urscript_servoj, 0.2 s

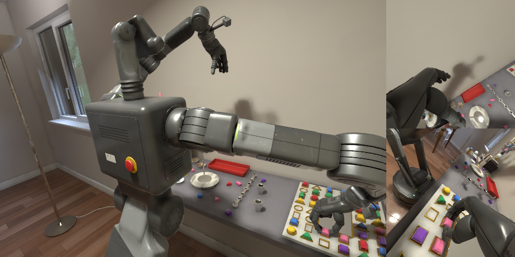R joints 57 77 -94 67 137 -68 -123, 306 -511 33, 1 -1 -100, -2 100 -1, 18, tips 15 30 124, 24 64 125, 7 62 125, -10 43 56, -22 42 51. L joints 128 4 -77 76 88 -103 72, 420 -66 591, 0 0 -100, -100 0 0, 96, tips 15 12 123, 21 -106 124, 4 -106 125, -13 -107 122, -28 -104 102. Torso joints 377. Base. Camera -379 -496 608, 76 58 -29, 58 -81 -9
servoj([0.9948, 1.3497, -1.6436, 1.1735, 2.3904, -1.1953, -2.1487]) # right
rq_move(207) # right
set_thumb([0.015, 0.030, 0.124]) # right
set_index([0.024, 0.064, 0.125]) # right
set_middle([0.007, 0.062, 0.125]) # right
set_ring([-0.010, 0.043, 0.056]) # right
set_little([-0.022, 0.042, 0.051]) # right
servoj([2.2369, 0.0687, -1.3372, 1.3197, 1.5300, -1.8026, 1.2503]) # left
rq_move(0) # left
set_thumb([0.015, 0.012, 0.123]) # left
set_index([0.021, -0.106, 0.124]) # left
set_middle([0.004, -0.106, 0.125]) # left
set_ring([-0.013, -0.107, 0.122]) # left
set_little([-0.028, -0.104, 0.102]) # left
set_torso([0.377])
set_base([0.000, 0.000, 0.0000])

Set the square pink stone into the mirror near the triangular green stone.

servoj([0.9931, 1.3474, -1.6440, 1.1707, 2.3907, -1.1945, -2.1504]) # right
rq_move(203) # right
set_index([0.024, 0.065, 0.125]) # right
set_middle([0.007, 0.064, 0.125]) # right
set_ring([-0.010, 0.042, 0.056]) # right
set_little([-0.021, 0.042, 0.051]) # right
servoj([2.2370, 0.0678, -1.3374, 1.3187, 1.5299, -1.8025, 1.2500]) # left
set_base([0.000, 0.000, -0.0001])
